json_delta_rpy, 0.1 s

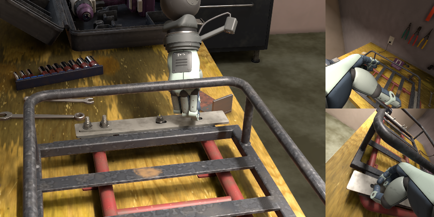R 523 -134 978, -19 7 -98, 68 73 -8, 0, tips 14 31 91, 16 48 92, 5 37 62, -8 34 56. L 516 159 1352, 33 -78 -53, -86 -48 17, 81, tips 13 10 103, 18 -89 104, 3 -89 105, -11 -90 102. Camera 1046 505 1470, -50 -71 -50, -83 56 2

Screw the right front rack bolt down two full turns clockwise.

{"right": {"rotation": {"roll": 0.0, "pitch": 0.0, "yaw": -1.5}, "thumb": {"thumb_x": 1.0, "thumb_y": 3.4, "thumb_z": -2.0}, "index": {"index_x": 0.9, "index_y": -2.8, "index_z": -2.0}, "middle": {"middle_x": 0.0, "middle_y": 0.5, "middle_z": -2.6}, "ring": {"ring_x": 0.0, "ring_y": 0.0, "ring_z": -2.7}}}
